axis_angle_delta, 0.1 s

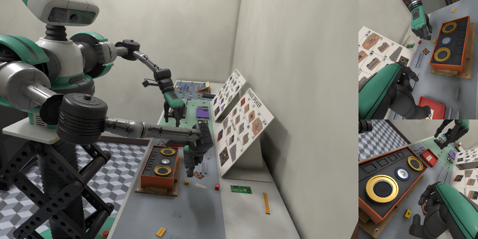R 520 -41 854, 0 1 -100, -28 96 1, 12, tips 17 28 106, 18 66 107, 6 44 74, -10 41 66, -21 39 59. L 404 212 930, 0 0 -100, -77 64 0, 41, tips 15 -9 125, 15 -85 126, 6 -43 74, -10 -40 66, -21 -39 60. Base. Camera 598 -772 1347, -15 92 -37, 98 18 5

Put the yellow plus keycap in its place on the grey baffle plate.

right position: 0.0 0.0 0.0; rotation: -0.30 -0.85 -0.43 0.2; gripper: 1.5; thumb: 0.0 -0.2 0.0; index: 0.0 0.2 0.0; middle: 0.0 0.0 0.1; ring: 0.0 0.0 0.1; little: 0.0 0.0 0.0
left position: 0.0 0.0 0.0; gripper: 4.0; thumb: 0.0 0.0 0.0; index: 0.0 -0.1 0.0; middle: 0.0 0.0 0.0; ring: 0.0 0.0 0.0; little: 0.0 0.0 -0.1
base: 0.0 0.0 0.0
